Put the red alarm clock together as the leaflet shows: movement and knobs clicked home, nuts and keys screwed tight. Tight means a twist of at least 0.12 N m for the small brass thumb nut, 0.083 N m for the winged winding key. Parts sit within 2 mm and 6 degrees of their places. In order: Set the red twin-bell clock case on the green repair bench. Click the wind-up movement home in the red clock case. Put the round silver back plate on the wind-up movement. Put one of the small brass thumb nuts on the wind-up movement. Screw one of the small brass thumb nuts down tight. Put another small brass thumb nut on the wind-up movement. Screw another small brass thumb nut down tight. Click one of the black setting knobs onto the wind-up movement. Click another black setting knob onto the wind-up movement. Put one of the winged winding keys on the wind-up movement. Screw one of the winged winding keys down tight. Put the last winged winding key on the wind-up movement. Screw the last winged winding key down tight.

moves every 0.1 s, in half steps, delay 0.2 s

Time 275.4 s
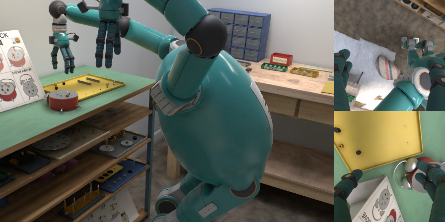C521 R398609652506600494569492428091t500445647i512553647m488553647e459569689 L469556498499600500511500599126t500575645i512426647m488426647e527535466

R489568535
R497560510500500500500
R500544502t500499500
R500522500i500501500
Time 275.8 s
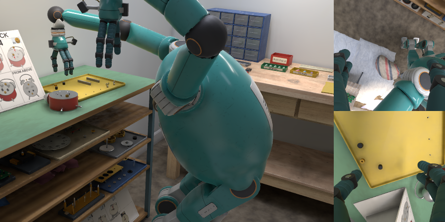C521 R394621665509599492569488429098t500442645i512557646m488557646e460575692 L469556498499600500511500599126t500575645i512426647m488426647e527535466

hold
hold
hold
R498512500498500500500
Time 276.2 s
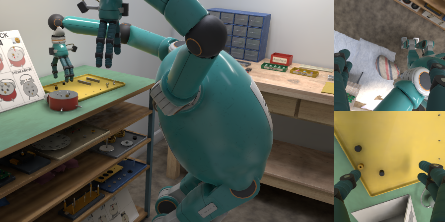C521 R394624666508599492569488428100t500441646i512558646m488558646e460576692 L469556498499600500511500599126t500575645i512426647m488426647e527535466

R496522499
R496522499
R498516500
R500514500500502500500
R500514500
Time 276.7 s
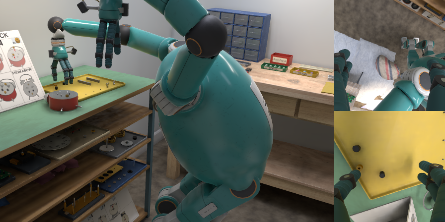C521 R394628665508599491569488429100t500441646i512558646m488558646e460578692 L469556498499600500511500599126t500575645i512426647m488426647e527535466

R500512500
R500510500
R500506500
R500506500
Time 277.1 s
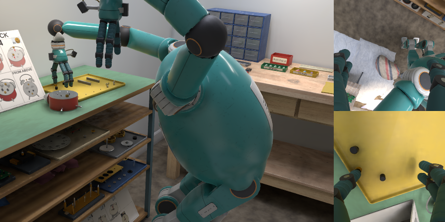C521 R394631665508599491568488428100t500441646i512558646m488558646e460579693 L469556498499600500511500599126t500575645i512426647m488426647e527535466

hold
hold
R506506497
R513506492
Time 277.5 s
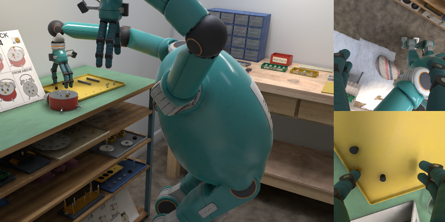C521 R394631665508599491568488428100t500441645i512558646m488558646e460579693 L470556498499600500511500599126t500575645i512426647m488426647e527535466

R517504490
R517504490
R517504490t500503500
R517504490
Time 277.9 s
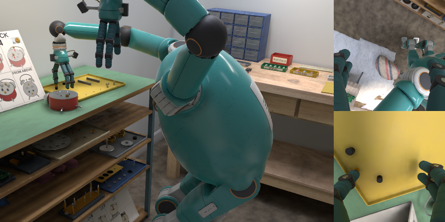C521 R397631664507599492568489428102t500439645i512558646m488558646e462579695 L470556498499600500511500599126t500575645i512426647m488426647e527535466

R517504490t500504501e505494507
R517504490
R517502490t500504501
R515504492t500504501
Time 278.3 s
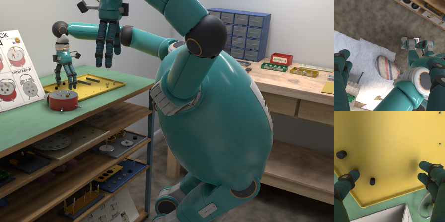C521 R400631662508599492568489428101t500439645i512558646m488558646e464578697 L470556498499600500511500599126t500575645i512426647m488426647e527535466

R509504493
R504502497t500504501
R502498498
R500494500
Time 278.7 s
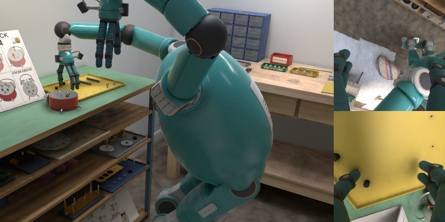C521 R402631660508599491568488428100t500441646i512558646m488558646e464578698 L470556498499600500511500599126t500575645i512426647m488426647e527535466

R500486500t500502500
R500480500t500499499
R500486500t500497499
hold
